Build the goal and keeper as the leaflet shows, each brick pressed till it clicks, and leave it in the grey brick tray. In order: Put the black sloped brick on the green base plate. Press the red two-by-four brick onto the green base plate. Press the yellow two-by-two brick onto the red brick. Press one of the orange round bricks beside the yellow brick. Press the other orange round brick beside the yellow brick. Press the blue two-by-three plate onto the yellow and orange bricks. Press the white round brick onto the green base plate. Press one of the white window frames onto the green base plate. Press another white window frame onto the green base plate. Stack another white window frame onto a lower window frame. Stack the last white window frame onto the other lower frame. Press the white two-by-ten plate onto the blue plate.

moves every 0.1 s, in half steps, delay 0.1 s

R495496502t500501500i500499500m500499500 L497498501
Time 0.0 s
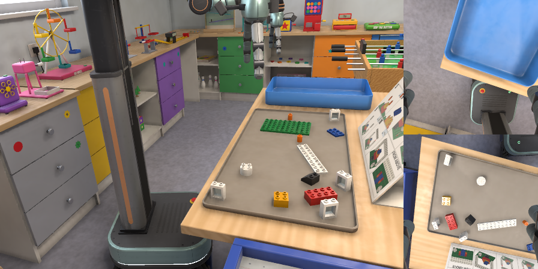C524 R529535425500600500504500600126t500425646i512574647m488574647e457445414 L578560608500600500496500400126t500575645i512426647m488426647e499509611

R497504497500506500500t500509500i500491500m500491500e482546505 L492498503
R501518494500514500500t500512500i500488500m500488500e469606517 L482500505
R502528494500520500500t500511499i500489499m500489499e475622526 L475500507
R505540493498534499500t500508499i500490499m500490499 L455500509
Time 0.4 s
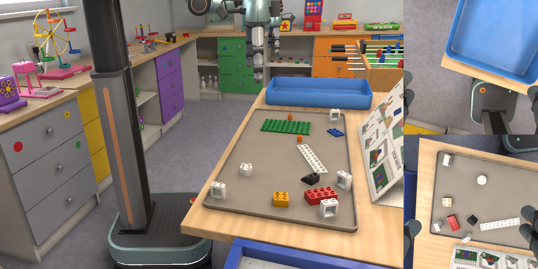C524 R530539424500600501513499599108t500437646i512562647m488562647e453461416 L575560608500600500496500400126t500575645i512426647m488426647e496511612

R510554487498554499500t500506500i500489500m500489500 L426502514
R512564488500568500500t500506500i500488500m500488500 L393506521
R512564488500572500500t500506500i500488500m500488500 L369506526
R513562486498570499500t500507500i500488500m500488500 L355506529
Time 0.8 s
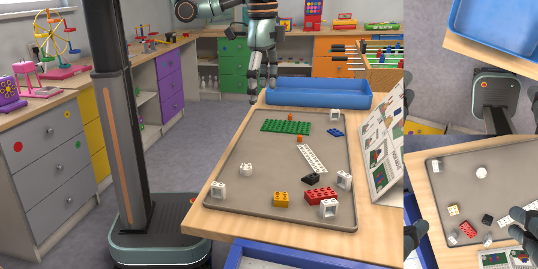C524 R533552421500600501554499584086t500445646i512548647m488548647e454482426 L555561612500600500496500400126t500575645i512426647m488426647e477518615

R513564484498570499500t500508500i500488500m500488500 L343506530
R512558488498556499500t500509500i500488500m500488500 L348506530
R511550490498540499500t500509500i500488500m500488500 L350506529
R507530494498522499500t500509500i500495500m500495500 L370506524
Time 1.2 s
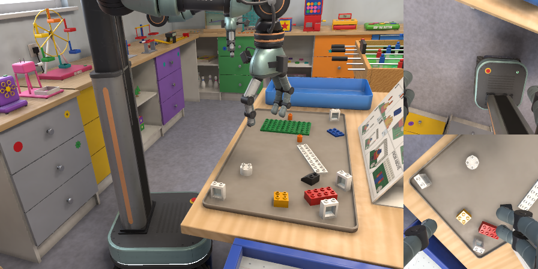C524 R536565418500600501583500555062t500455646i512533647m488533647e459493434 L523563618501600500496500400126t500575645i512426647m488426647e445517627

Rt500509500i500495500m500495500 L386506522
R500500500498502499500t500512500 L412504517
Rt500501500i500499500m500499500 L441502511
Rt500507499i500493499m500493499 L469502506
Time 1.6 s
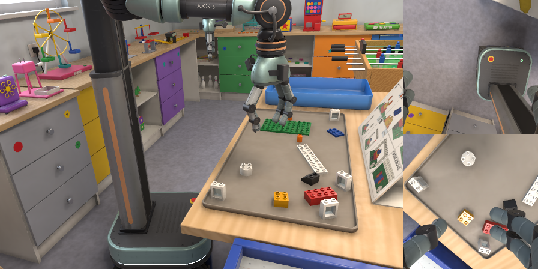C524 R536566417500600500586500551047t500466646i512529647m488529647e460494435 L504564621500600500496500400126t500575645i512426647m488426647e427509638

Rt500505500i500499500m500499500 L488500503
hold
Rt500505499i500497499m500497499
Rt500501500i500501500m500501500
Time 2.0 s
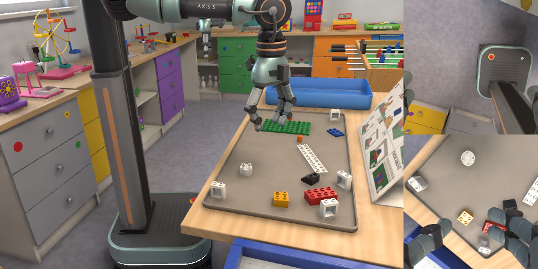C524 R537566417500600500586500551037t500472645i512526646m488526646e460494435 L503564621500600500496500400126t500575645i512426647m488426647e425508639

hold
R497496501
R495494502 L497500503
hold
hold
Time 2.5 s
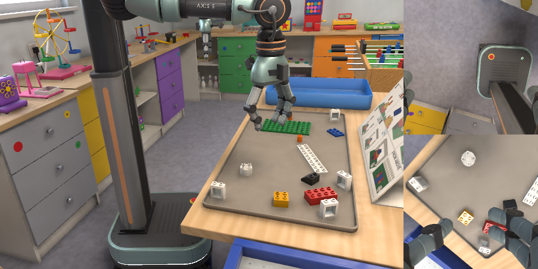C524 R536566417500600500586500551040t500471645i512528646m488528646e460494435 L503564621500600500496500400126t500575645i512426647m488426647e425507639

hold
B502499501
B510496508
L499498502 B524492518
B536489527
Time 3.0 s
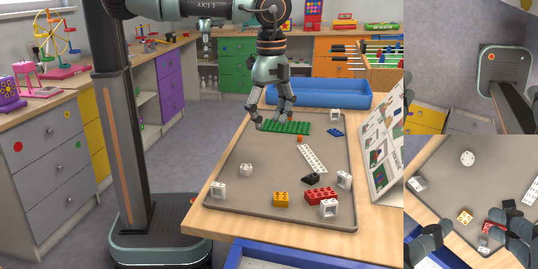C524 R540565418501600500585500553040t500471645i512528646m488528646e467494434 L503564622500600500497500400126t500575645i512426647m488426647e427507637

B539488529
B530490522
B515495510
L485496504499500497500
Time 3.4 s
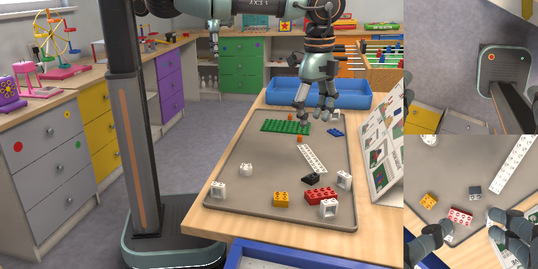C524 R567567420499600500581501559040t500471645i512528646m488528646e487494431 L516564620499600500505500400126t500575645i512426647m488426647e435507632

hold
hold
hold
hold
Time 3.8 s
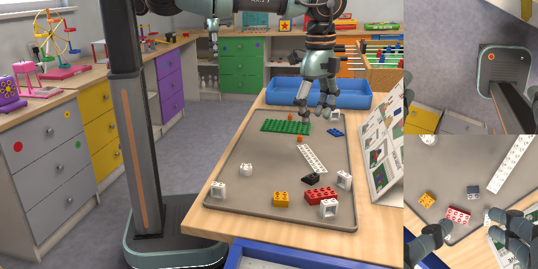C524 R561565421501600500581500559040t500471645i512528646m488528646e486494431 L511563622501600500504500400126t500575645i512426647m488426647e434507633

hold
hold
L493500501
hold
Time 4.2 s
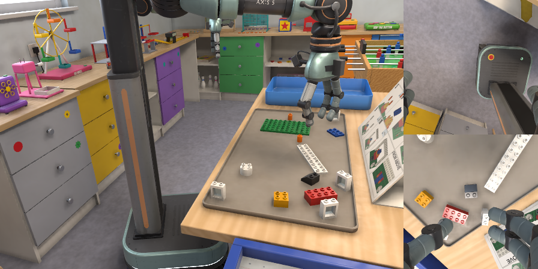C524 R565566420500600500581500559040t500471645i512528646m488528646e486494431 L514564621500600500505500400126t500575645i512426647m488426647e434507633

hold
R499502502 L501502503
R504516502e502518501 L504516502e503518499
R502532501e500534500 L502532501e502534501
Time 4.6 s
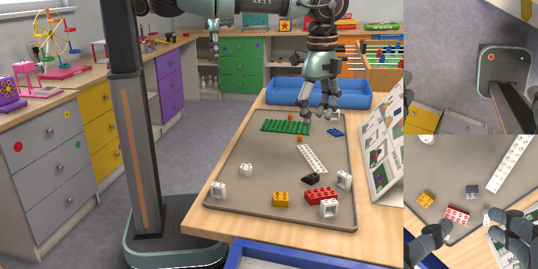C524 R564566421500600500581500559040t500471645i512528646m488528646e486495432 L513564621500600500504500400126t500575645i512426647m488426647e434508633

R499546502e502546501 L498546499e499546497
R497552501e502550505 L497552501e499546493
R497548501e502546505 L497550501e500544496
R497542501e500542500 L497544501e500542500
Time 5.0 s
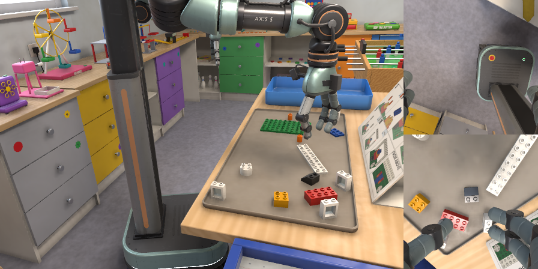C524 R564577421500600500581500559040t500471645i512528646m488528646e487505433 L513575621500600500505500400126t500575645i512426647m488426647e434518632

R499536502e499540497 L499538502e499542502
R497538501e499542497 L499540502e499544502
R497536501e499540497 L499536502e501544503
R497524501e499534493 L497526501e501538507
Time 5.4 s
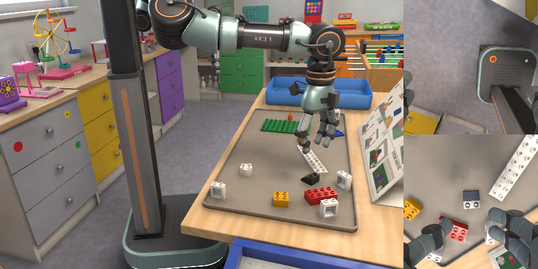C524 R564587421500600500581500559040t500471645i512528646m488528646e486514432 L513585621500600500505500400126t500575645i512426647m488426647e434527632

hold
R497500501 L497502501
hold
hold
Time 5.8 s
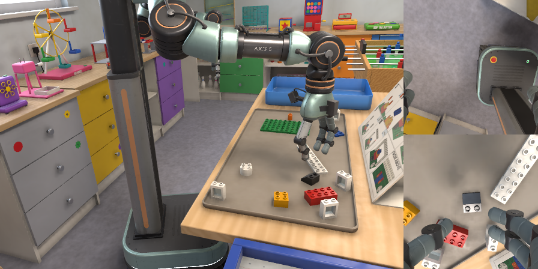C524 R564588421500600500581500559040t500471645i512528646m488528646e486516431 L513586621500600500505500400126t500575645i512426647m488426647e434529633

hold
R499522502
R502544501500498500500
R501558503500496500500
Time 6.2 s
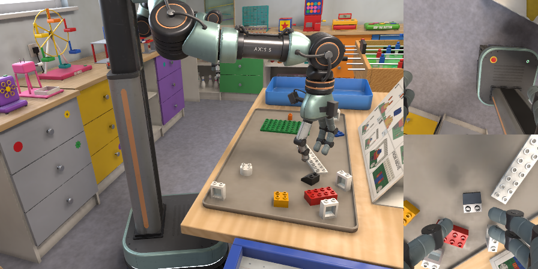C524 R564592421500600500581500559040t500471645i512528646m488528646e487519434 L513586621500600500505500400126t500575645i512426647m488426647e434529633

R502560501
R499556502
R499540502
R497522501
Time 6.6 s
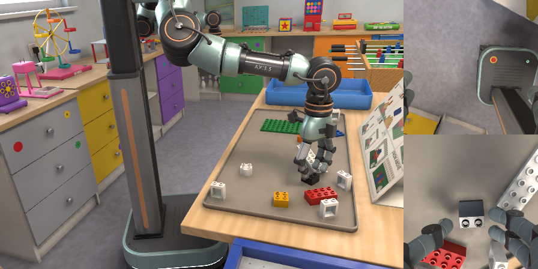C524 R564604421500600500580500560040t500471645i512528646m488528646e491523440 L513586621500600500505500400126t500575645i512426647m488426647e434529633

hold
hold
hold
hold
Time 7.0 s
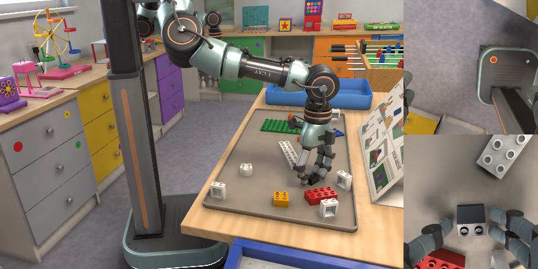C524 R564605421500600500580500560040t500471645i512528646m488528646e491524441 L513586621500600500505500400126t500575645i512426647m488426647e434529633

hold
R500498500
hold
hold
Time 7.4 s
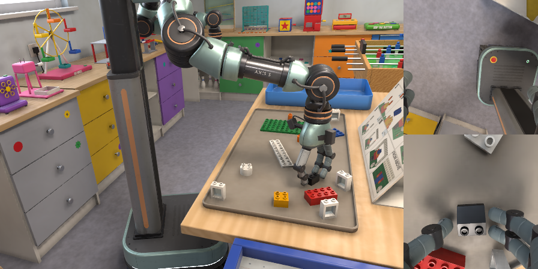C524 R565605421500600500580500560040t500471645i512528646m488528646e491524441 L513586621500600500505500400126t500575645i512426647m488426647e434529633

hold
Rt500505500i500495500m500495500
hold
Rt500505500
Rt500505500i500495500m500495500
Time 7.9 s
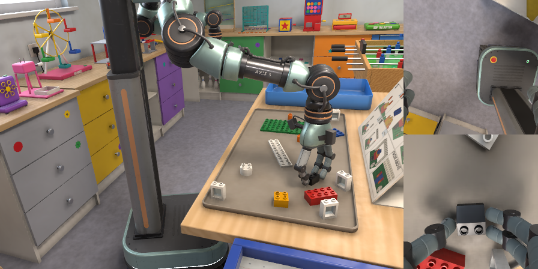C524 R565605421500600500580500560031t500476645i512523646m488523646e491524441 L513586621500600500505500400126t500575645i512426647m488426647e434529633

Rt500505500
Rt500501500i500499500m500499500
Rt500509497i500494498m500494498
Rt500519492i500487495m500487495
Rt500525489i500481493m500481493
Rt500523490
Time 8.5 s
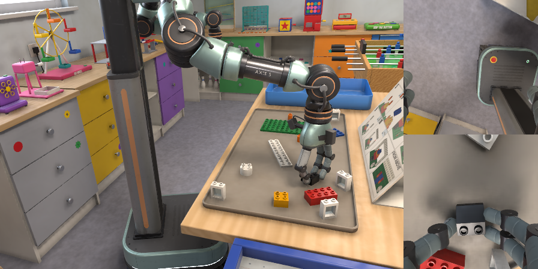C524 R565605421500600500580500560026t500479645i512522646m488522646e491524441 L513586621500600500505500400126t500575645i512426647m488426647e434529633

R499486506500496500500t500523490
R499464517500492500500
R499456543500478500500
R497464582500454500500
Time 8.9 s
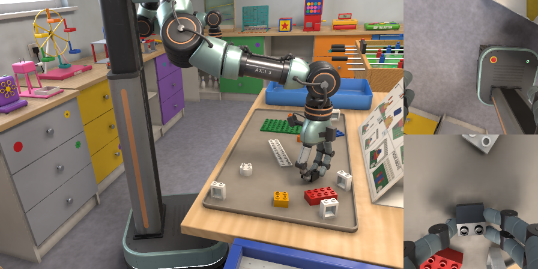C524 R565601423500600500577500563026t500479645i512522646m488522646e489523439 L513586621500600500505500400126t500575645i512426647m488426647e434529633

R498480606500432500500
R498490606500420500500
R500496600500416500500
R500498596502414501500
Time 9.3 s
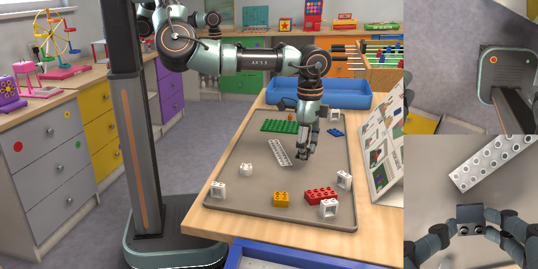C524 R565597444500600500537500593026t500479645i512522646m488522646e486530448 L513586621500600500505500400126t500575645i512426647m488426647e434529633

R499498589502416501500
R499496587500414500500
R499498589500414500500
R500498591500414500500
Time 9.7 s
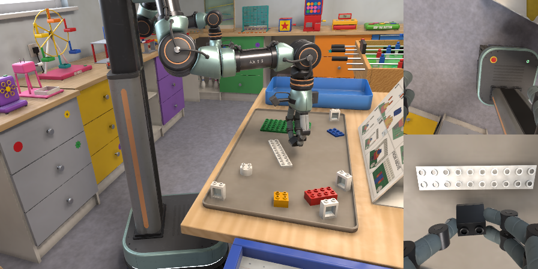C524 R565597462500600500476500597026t500479645i512522646m488522646e485537462 L513586621500600500505500400126t500575645i512426647m488426647e434529633

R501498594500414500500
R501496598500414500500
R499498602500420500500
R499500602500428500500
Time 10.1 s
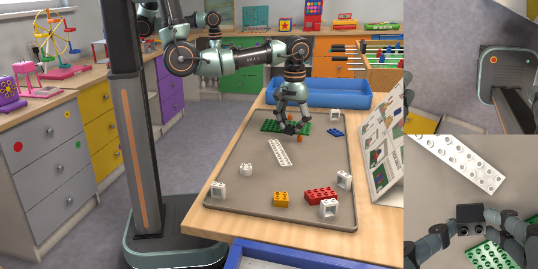C524 R565597483500600500424500565026t500479645i512522646m488522646e486541482 L513586621500600500505500400126t500575645i512426647m488426647e434529633

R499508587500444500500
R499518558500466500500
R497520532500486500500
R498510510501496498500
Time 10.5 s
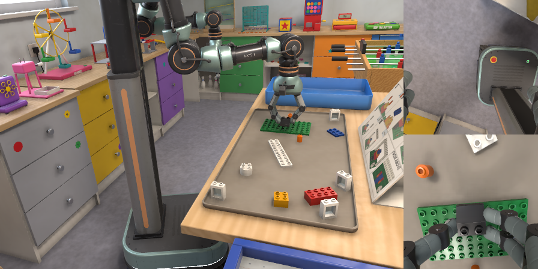C524 R565600499500600500407500536026t500479645i512522646m488522646e486541495 L513586621500600500505500400126t500575645i512426647m488426647e434529633

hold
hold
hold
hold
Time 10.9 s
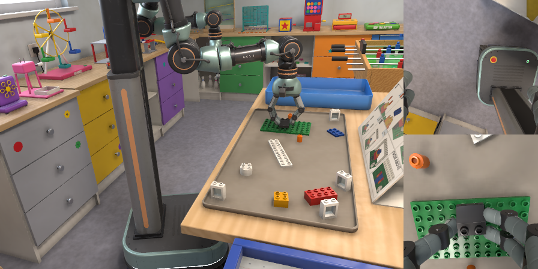C524 R565601499500600500406500535026t500479645i512522646m488522646e486541495 L513586621500600500505500400126t500575645i512426647m488426647e434529633

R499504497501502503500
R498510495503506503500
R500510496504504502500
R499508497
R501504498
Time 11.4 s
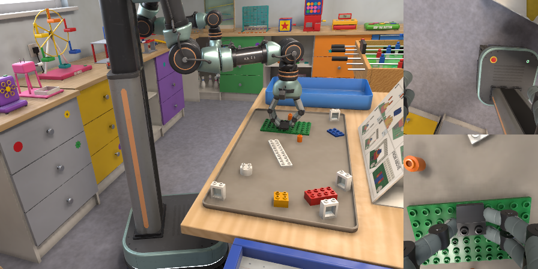C524 R566603499499600502407498537026t500479645i512522646m488522646e487541494 L513586621500600500505500400126t500575645i512426647m488426647e434529633

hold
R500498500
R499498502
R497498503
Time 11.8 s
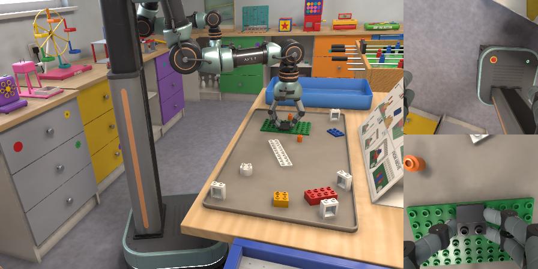C524 R566603499499600502407498537026t500479645i512522646m488522646e487541494 L513586621500600500505500400126t500575645i512426647m488426647e434529633

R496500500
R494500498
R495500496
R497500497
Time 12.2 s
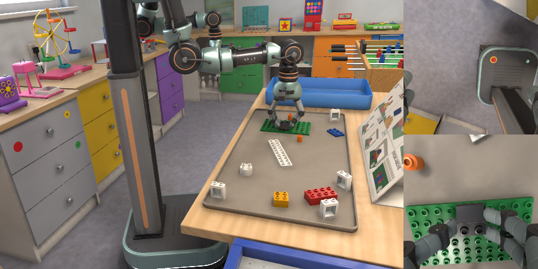C524 R565603499499600502407499537026t500479645i512521646m488522646e487541494 L513586621500600500505500400126t500575645i512426647m488426647e434529633

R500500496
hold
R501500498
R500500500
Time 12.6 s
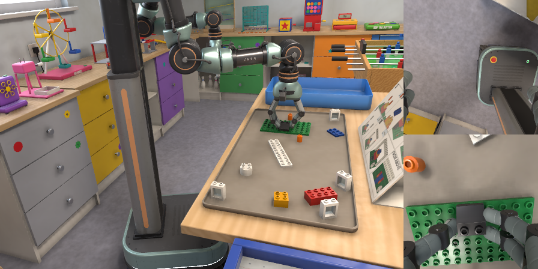C524 R566603499499600502407498537026t500479645i512522646m488522646e487541493 L513586621500600500505500400126t500575645i512426647m488426647e434529633

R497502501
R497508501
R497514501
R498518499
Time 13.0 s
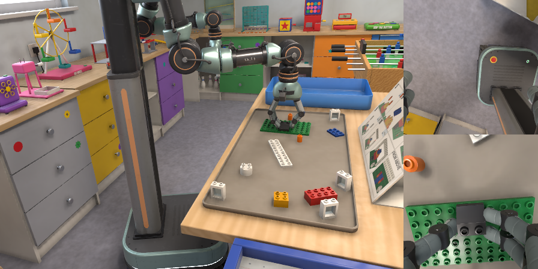C524 R566604499499600502407499537025t500479645i512522646m488522646e487541494 L513586621500600500505500400126t500575645i512426647m488426647e434529633

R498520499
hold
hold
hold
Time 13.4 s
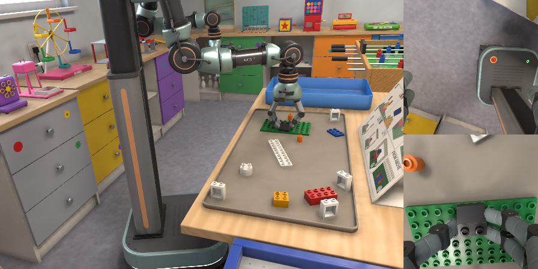C524 R566604499500600501407499537025t500480644i512522646m488522646e487541494 L513586621500600500505500400126t500575645i512426647m488426647e434529633

R496510498t500512496i500490497m500490497
R497504497t500499500i500499500m500499500
R497500497t500499500i500501500m500501500
R497498497t500498500i500502500m500502500
R497494497t500497500i500503500m500503500
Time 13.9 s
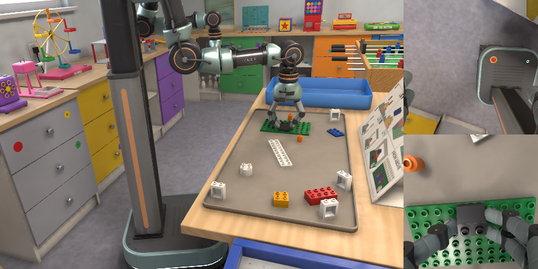C524 R566604499499600502407499537029t500478644i512524646m488524646e487541493 L513586621500600500505500400126t500575645i512426647m488426647e434529633

R496490498t500492500i500507500m500507500
R498484499t500492500
R498478499t500494501m500504500
R500474500i500502501
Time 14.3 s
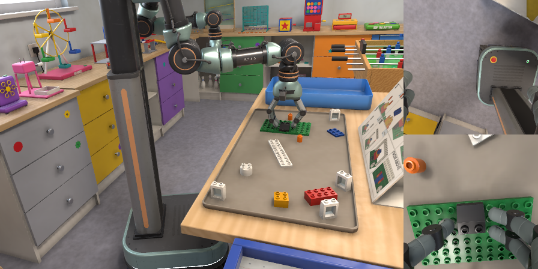C524 R565602498499600502407498537043t500470645i512530646m488530646e487541493 L513586621500600500505500400126t500575645i512426647m488426647e434529633

R498472495500502500500
R497468471500506500500
R497470437500512500500
R496480403500522500500
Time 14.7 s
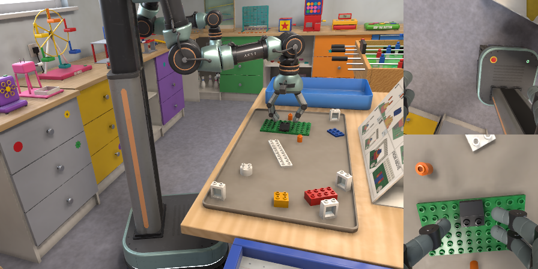C524 R565596494499600502408499540046t500468645i512531647m488531646e487541487 L513586621500600500505500400126t500575645i512426647m488426647e434529633

R497492377500530500500
R495500369500538500500
R495502369500542500500
R496500368498548499500
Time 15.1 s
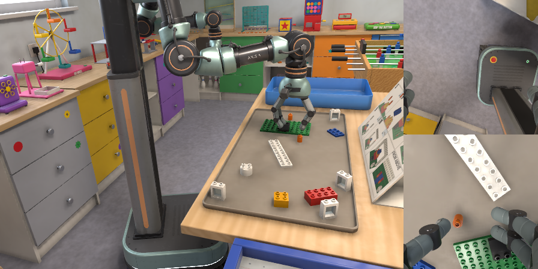C524 R565595465499600502423498564046t500468645i512531647m488531646e486536461 L513586621500600500505500400126t500575645i512426647m488426647e434529633

R496498368498548499500
R496500368498550499500
R496500368500548500500
R495500369499546502500
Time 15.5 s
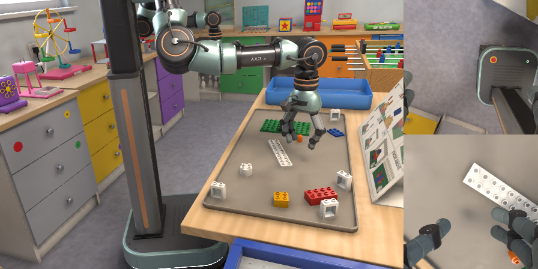C524 R564595441500600501446499584046t500468645i512531647m488531646e486525442 L513586621500600500505500400126t500575645i512426647m488426647e434529633

R496500368497544501500
R496500378498536499500
R496498389498530499500
R496498413498522499500
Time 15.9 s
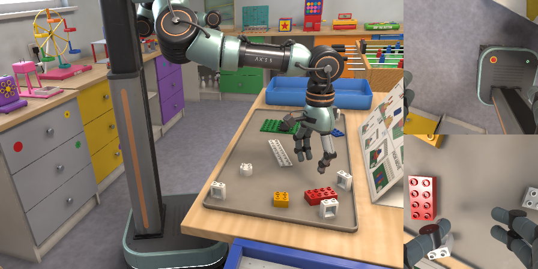C524 R564595414499600501473499596046t500468645i512531647m488531646e490517433 L513586621500600500505500400126t500575645i512426647m488426647e434529633

R498498440498512499500
R498498469498504499500
hold
hold
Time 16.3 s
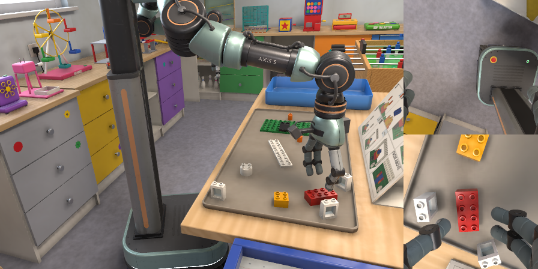C524 R564595403500600501481499598046t500468645i512531647m488531646e493515432 L513586621500600500505500400126t500575645i512426647m488426647e434529633

hold
hold
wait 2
R498498504
hold
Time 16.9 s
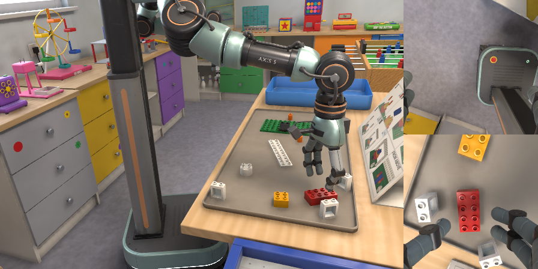C524 R564595403500600500481500598046t500468645i512531647m488531646e493515432 L513586621500600500505500400126t500575645i512426647m488426647e434529633

hold
R497498501
R497502501t500501500i500499500
R497520501m500499500
R499538502500502500500
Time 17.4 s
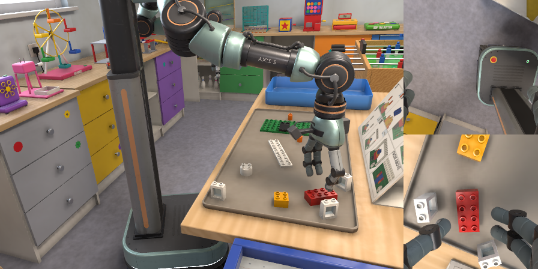C524 R564596403500600500481500598045t500469645i512531647m488531646e494516433 L513586621500600500505500400126t500575645i512426647m488426647e434529633

R499544502
R499536502
R497520501
hold
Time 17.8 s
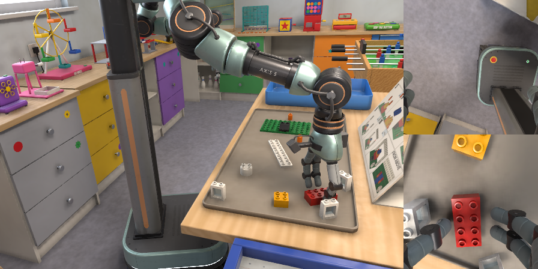C524 R564605403499600501482499598044t500469645i512531647m488530646e498518437 L513586621500600500505500400126t500575645i512426647m488426647e434529633

hold
hold
hold
hold
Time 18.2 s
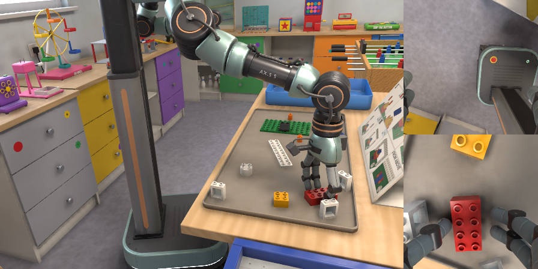C524 R563605403499600500482500598044t500469645i512531647m488530646e497518437 L513586621500600500505500400126t500575645i512426647m488426647e434529633

R500496500
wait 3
Rt500505500i500494500m500495500
hold
Rt500505500i500494500m500495500
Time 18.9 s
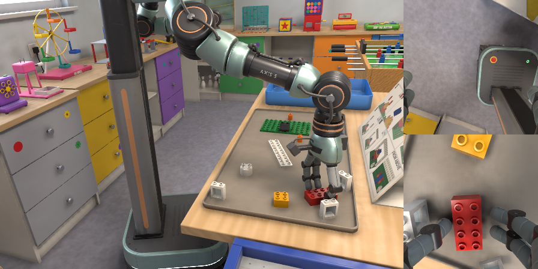C524 R564605403499600500482500598039t500472645i512528647m488528646e498518437 L513586621500600500505500400126t500575645i512426647m488426647e434529633

Rt500505500i500494500m500495500
Rt500505500i500494500m500495500
Rt500505500i500494500m500495500
Rt500501500i500498500m500499500
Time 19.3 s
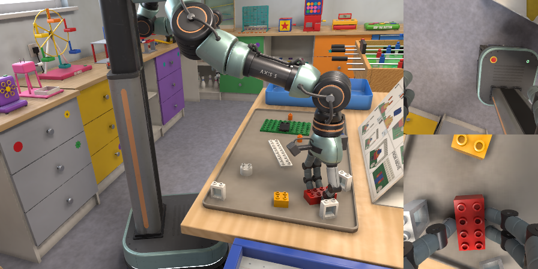C524 R564605403499600500482500598029t500476646i512522647m488522647e498518437 L513586621500600500505500400126t500575645i512426647m488426647e434529633

Rt500510497i500492497m500493498
R498498499t500519492i500485494m500487495
Rt500525489i500481492m500482493
R500490511
R499476528500502500500t500524490i500480493m500482494
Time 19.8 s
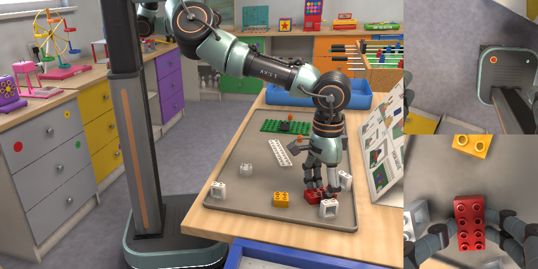C524 R564605403499600500482500598026t500478645i512521646m488521646e497518437 L513586621500600500505500400126t500575645i512426647m488426647e434529633

R499470558500506500500
R500472591500510500500
R499480613500514500500
R501484623500518500500
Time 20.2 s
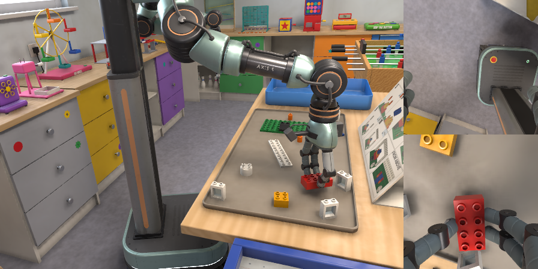C524 R564600417499600500487500599026t500478645i512521647m488521646e489521438 L513586621500600500505500400126t500575645i512426647m488426647e434529633

R502486627500522500500
R503488630500524500500
R502486627500526500500
R502486627503526499500
